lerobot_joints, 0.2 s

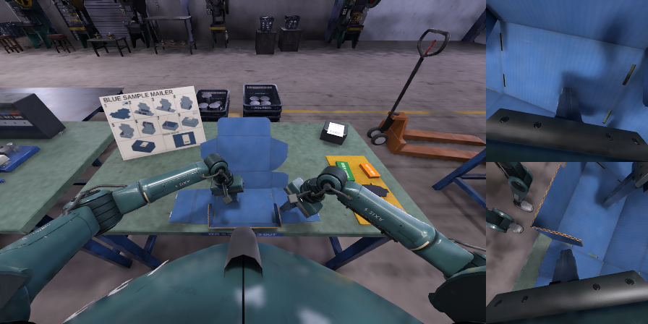R joints 23 45 -43 113 -119 75 -85, 391 -146 59, 10 41 -91, 74 57 34, 0. L joints 50 22 -73 84 -118 73 -124, 454 31 15, 1 -26 -96, 0 96 -26, 0. Torso joints 475. Base. Head 0 46. Camera 107 0 584, 70 0 -72, 0 -100 0
{"right_j1.pos": 23.1, "right_j2.pos": 44.8, "right_j3.pos": -42.6, "right_j4.pos": 112.9, "right_j5.pos": -118.9, "right_j6.pos": 75.0, "right_j7.pos": -85.0, "right_grip.pos": 0, "left_j1.pos": 50.2, "left_j2.pos": 22.3, "left_j3.pos": -73.1, "left_j4.pos": 84.3, "left_j5.pos": -118.0, "left_j6.pos": 73.0, "left_j7.pos": -124.0, "left_grip.pos": 0, "t1.pos": 475.0, "forward.pos": 0.0, "left.pos": 0.0, "turn_left.pos": 0.0, "pan.pos": 0.1, "tilt.pos": 45.9}

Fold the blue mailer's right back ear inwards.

{"right_j1.pos": 22.0, "right_j2.pos": 46.7, "right_j3.pos": -37.7, "right_j4.pos": 104.0, "right_j5.pos": -108.7, "right_j6.pos": 70.3, "right_j7.pos": -100.7, "right_grip.pos": 0, "left_j1.pos": 49.4, "left_j2.pos": 21.6, "left_j3.pos": -73.6, "left_j4.pos": 82.2, "left_j5.pos": -118.5, "left_j6.pos": 71.6, "left_j7.pos": -124.9, "left_grip.pos": 0, "t1.pos": 475.6, "forward.pos": 0.0, "left.pos": 0.0, "turn_left.pos": 0.0, "pan.pos": 0.0, "tilt.pos": 45.9}
